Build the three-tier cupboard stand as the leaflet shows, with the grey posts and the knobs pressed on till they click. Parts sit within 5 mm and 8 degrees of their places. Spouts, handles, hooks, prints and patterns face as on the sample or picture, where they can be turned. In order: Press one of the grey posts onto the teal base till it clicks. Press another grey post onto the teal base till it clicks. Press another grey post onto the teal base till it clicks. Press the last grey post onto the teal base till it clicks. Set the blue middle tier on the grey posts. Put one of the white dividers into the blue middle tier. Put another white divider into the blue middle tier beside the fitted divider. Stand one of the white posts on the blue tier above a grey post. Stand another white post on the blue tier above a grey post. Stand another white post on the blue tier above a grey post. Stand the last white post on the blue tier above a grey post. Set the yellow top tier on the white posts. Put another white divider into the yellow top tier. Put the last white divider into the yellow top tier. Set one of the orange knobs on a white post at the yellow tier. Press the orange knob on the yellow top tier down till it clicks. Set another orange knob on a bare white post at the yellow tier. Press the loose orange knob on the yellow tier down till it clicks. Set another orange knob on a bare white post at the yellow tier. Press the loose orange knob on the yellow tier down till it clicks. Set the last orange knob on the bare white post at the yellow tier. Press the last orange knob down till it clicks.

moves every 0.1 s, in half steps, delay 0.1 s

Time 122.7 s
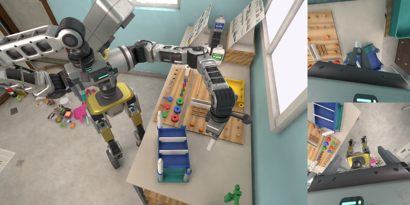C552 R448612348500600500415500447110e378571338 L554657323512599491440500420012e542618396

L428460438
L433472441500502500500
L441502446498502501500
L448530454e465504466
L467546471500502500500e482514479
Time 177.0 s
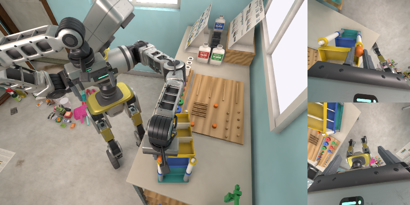C552 R448612348500600500415500447110e378571338 L502657305499600500401500510024e518616374

L499522503
L500528500
L500524500
L500514500
L500506500
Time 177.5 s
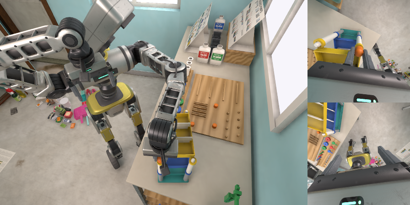C552 R448612348500600500415500448110e378571338 L502662305499600500401499510024e519618374

hold
hold
L500500500500500500512
L500498500
L500482500
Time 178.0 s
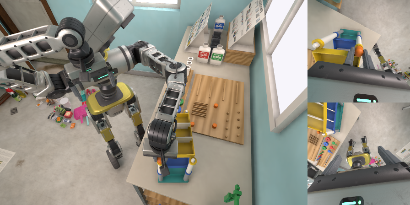C552 R448612348500600500415500448110e378571338 L502663305499600500401499510036e520618374

L500464500
L500462500
L499470498
L500484500
L500494500499500498500
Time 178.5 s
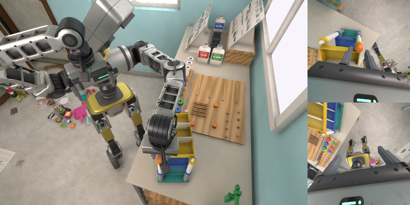C552 R448612348500600500415500447110e378571338 L502656305499600500401499510036e518615374

hold
hold
L500500500500500500463
hold
hold
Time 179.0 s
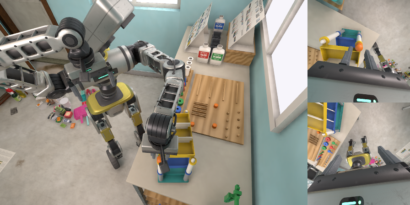C552 R448612348500600500415500447110e378571338 L502655305500600500401500511010e517615374

hold
L500502500
L500512500
L500522500
L501526497
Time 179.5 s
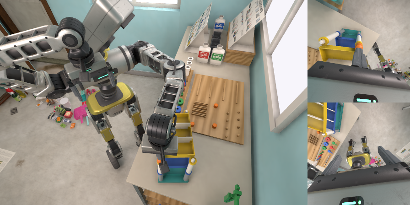C552 R448612348500600500415500447110e378571338 L502656305500600500401500510000e518615374

L501526496e501508497
L501530496e501510497
L502540493e501516496
L501546491e501520496
L501552491
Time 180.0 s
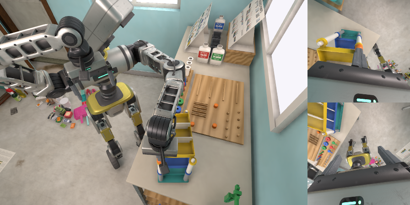C552 R448612349500600500415500447110e378571338 L502658304500600498401500510000e518616374

L504554492
L504552492
L503536497
L502518499
L501498502
L501484502
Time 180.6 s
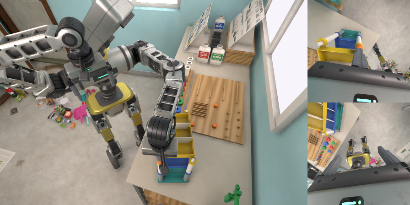C552 R448612348500600500415500448110e378571338 L502658304500600500401500511000e518616374

L501480502
hold
hold
hold
hold
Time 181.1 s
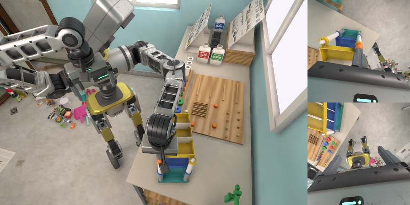C552 R448612348500600500415500447110e378571338 L502656305500600500401500511000e518615374

hold
L519494519500498500540
L543486538498498501540
L561478553496498501538e568486555
L568478561496498501500e569484565
L571486564498496501500
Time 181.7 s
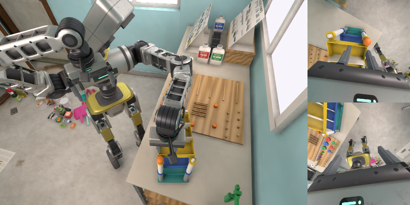C552 R448612348500600500415500447110e378571338 L510653311500600498400500509044e527614381

L573496566498496501500
L577500569496498501500
L580500572496498499500
L580500572497496499500
L579500570498496501500e539506582
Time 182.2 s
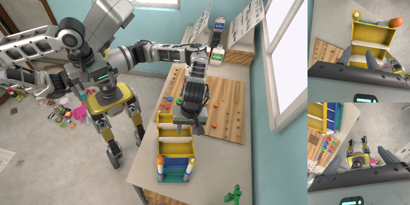C552 R448612348500600500415500447110e378571338 L530651329500600494400500507044e544615401

L577504569496496501500
L573512566
L564534556498498501500
L552554546497498499500
L546574541497498499500
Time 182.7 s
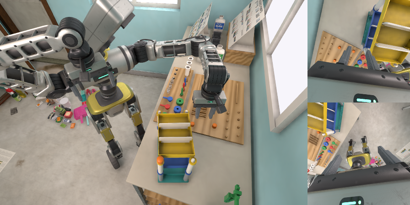C552 R448612348500600500415500448110e378571338 L550655347499600491400500504044e553619421

L546584541
L546590541498498501500
L545590539
L545588539498498501500e501524546
L543588540498496501500
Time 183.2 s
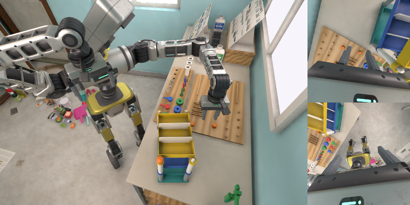C552 R448612348500600500415500447110e378571338 L562677358500599489400500502044e555630435

L546588541497496499500
L546588541497498499500
L546588541
L545588539497498499500
L545588539
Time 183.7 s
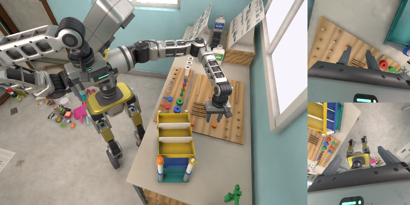C552 R448612348500600500415500447110e378571338 L575703370500599487400500500044e555637446

L543584540498498501500
L534568533498498501500
L524548521497498499500
L511524509
L503506503
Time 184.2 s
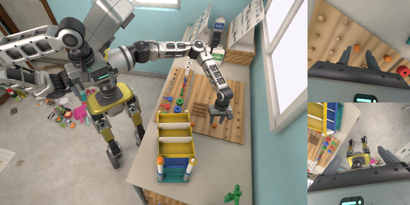C552 R448612348500600500415500447110e378571338 L584721378500599485400500498044e554642447

hold
hold
L499518498e501502491
L501538497e501506485
L501542497
L500534500
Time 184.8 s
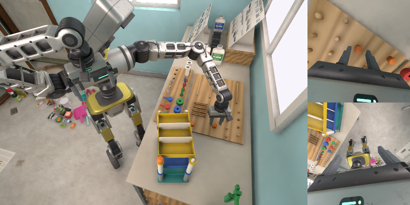C552 R448612348500600500415500447110e378571338 L584725378500599485400500498044e554642446

L500520500
hold
hold
L500500500500500500460
L500500500500500500460
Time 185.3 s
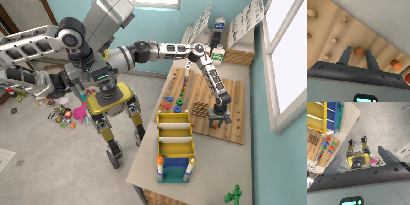C552 R448612348500600500415500447110e378571338 L585729378500599485400500498044e554644444

L500500500500500500467
hold
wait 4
L497474497
L492448490
L482430472
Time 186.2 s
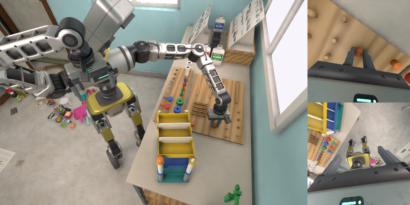C552 R448612348500600500415500447110e378571338 L584726377501599485400500498024e554642445

L469428454501498502500
L461424442
L458422438500498500500
L458420438e503476467
L456422439500498500500e503472461
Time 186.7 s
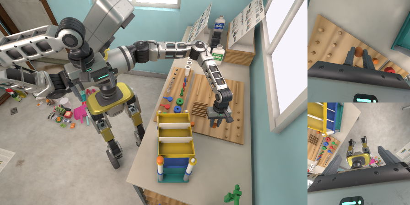C552 R448612348500600500415500447110e378571338 L575706364501599485400500497024e555637440

L458424438e501474455
L458424438501498502500e498476452
L458422438e496474446
L458422438500496500500e493470443
L458422438
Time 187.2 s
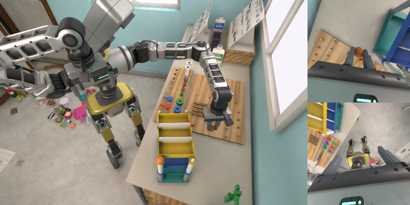C552 R448612348500600500415500448110e378571338 L565687350500599485400499495024e555632429

L458422438500498500500
L458422438500498500500
L458422438
L458424438500498500500
L455426437498498501500
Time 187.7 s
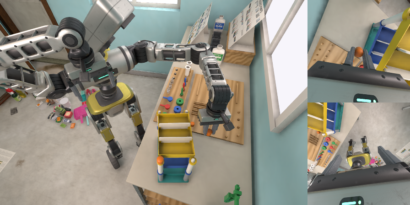C552 R448612348500600500415500447110e378571338 L553666333501599486400500493024e551623412

L454430433498498501500
L453436432500498500500e447458427
L454454433500496500500
L455474437
L461506442499498498500
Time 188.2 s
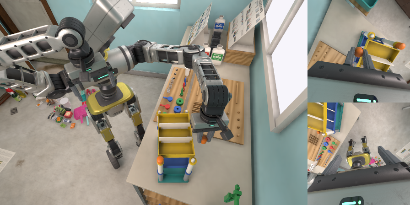C552 R448612348500600500415500447110e378571338 L541648316501599485400499490024e539613393

L465532447
L477548464
L487544481
L496528495
hold
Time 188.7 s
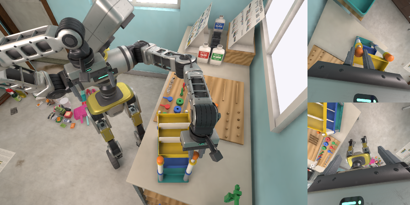C552 R448612348500600500415500447110e378571338 L533656304502599485401500489024e531617383

hold
hold
L500508500
L501516497501498502500
L501520497
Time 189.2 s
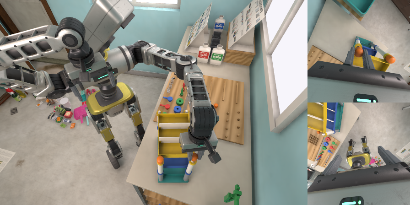C552 R448612348500600500415500447110e378571338 L533659304501599485401499489024e531618383

L499518498
L500518500
L500518500
L500512500
hold
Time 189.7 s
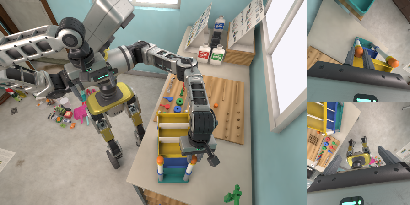C552 R448612348500600500415500447110e378571338 L533663304501599485401499488024e532621383

hold
L500500500500500500512
L500498500
L500478500
L501456502504500501500
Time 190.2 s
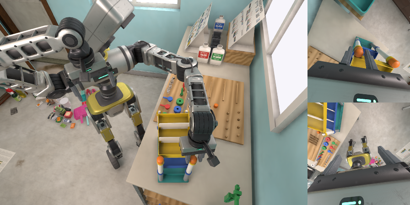C552 R448612348500600500415500447110e378571338 L533663304501599485401499488036e532621383

L501458502509500501500
L499476503513500500500
L500490500
L500498500
hold
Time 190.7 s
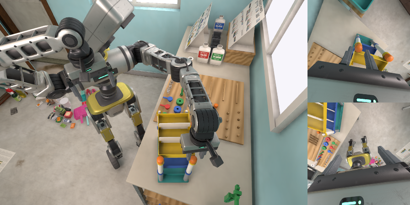C552 R448612348500600500415500448110e378571338 L533655304501600492401500488036e525616378

hold
hold
L500500500501500502464
hold
hold
hold
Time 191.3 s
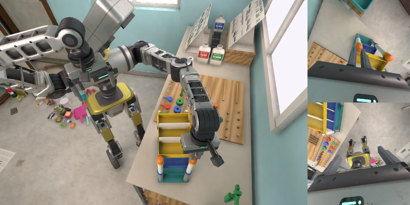C552 R448612348500600500415500447110e378571338 L533655304500600492401499488000e525617378

L500506500
L500516500
L499524498
L501528497e504504501
L502528495e502506499
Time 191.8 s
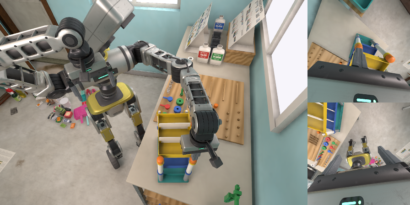C552 R448612348500600500415500447110e378571338 L533658304500600492401499488000e526617379

L504540494502500499500
L504548492
L506554492
L506556492
L506558492
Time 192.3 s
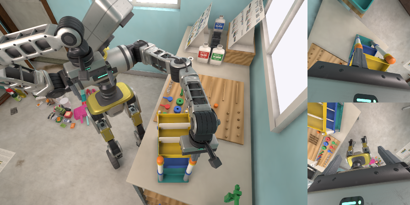C552 R447612349500600500415500447110e378571338 L533658304501600491401500488000e526618378

L504548494
L504530499
L503510501
L503492501
L501484502
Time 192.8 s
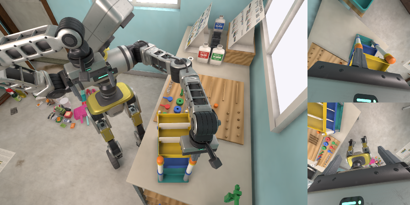C552 R448612348500600500415500448110e378571338 L533658304500600492401499488000e525618378

L498484501
hold
hold
hold
L507490525500500500540
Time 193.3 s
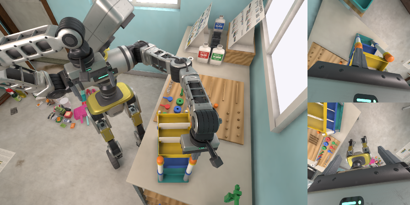C552 R448612348500600500415500447110e378571338 L533656304500600493401499488000e525617378

L514478554502500499540
L520476578502500499540
L522482590503500501516e568490580
L524490600e565490592
L526496605504498501500e559500596
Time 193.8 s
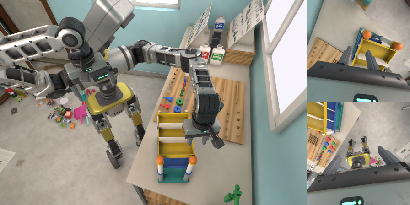C552 R448612348500600500415500447110e378571338 L537652321501600494401500488043e542614397

L526500607e551510592
L526502605504500501500e542512591
L524510600e534514592
L524518595504500501500e526516588
L524528593
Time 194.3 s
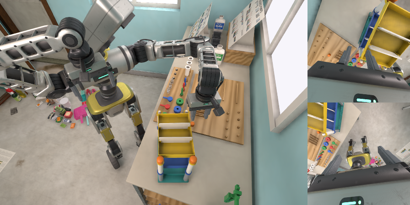C552 R448612348500600500415500447110e378571338 L544653349501600496401500488043e552617422

L524534593504498501500
L522542590
L519548580503500501500
L515560562503500501500
L513570549
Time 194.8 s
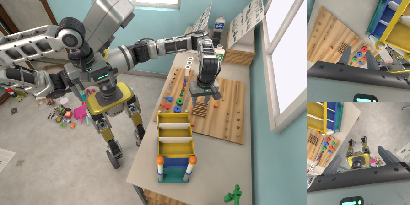C552 R448612348500600500415500448110e378571338 L549662370501600498401500487043e555624441

L509586539503500501500
L509598533
L507600525
L504600518
L503602509
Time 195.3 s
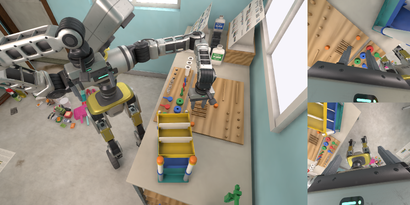C552 R448612348500600500415500448110e378571338 L552688381500600500401500487043e553633454

L501606502e504516492
L500606500e504514480
L501600497
L500582500
L500560500
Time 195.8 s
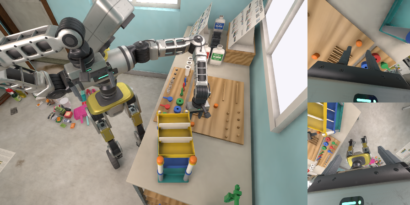C552 R448612348500600500415500447110e378571338 L552715382500600500401500487043e554638450

L500530500
hold
hold
hold
hold
L499518503
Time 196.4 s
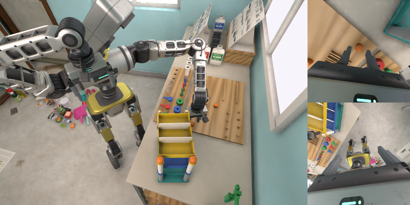C552 R448612348500600500415500447110e378571338 L552721382500600500401500487043e554639449

L497536503502498499500
L499542503
L500534500500500500500
L500520500
hold
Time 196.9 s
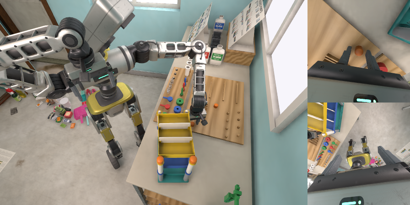C552 R448612348500600500415500447110e378571338 L552729382500600500401500487043e554642446

hold
L500500500500500500460
L500500500500500500460
L500500500500500500460
L500500500500500500490
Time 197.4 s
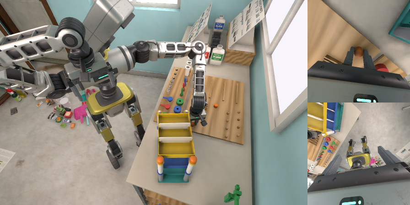C552 R448612348500600500415500447110e378571338 L552729382500600500401500487025e554642446

L500500500500500500490
L500500500500500500490
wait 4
L500472500
L500440500
L500414500
L498400501
